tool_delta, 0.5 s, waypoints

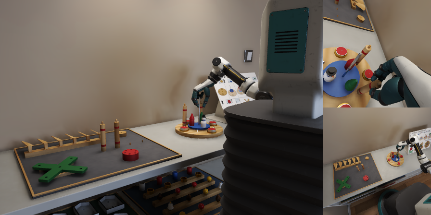R 206 260 1344, -1 100 -2, -100 -1 9, 14, tips 15 32 125, 24 61 126, 6 62 125, -10 40 66, -21 39 60. Base. Camera 1205, 0 20 98, 100 0 0

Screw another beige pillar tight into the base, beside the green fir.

R501501499499501629486t501508498i499496498m500494498r500500495l501500495 B500500500
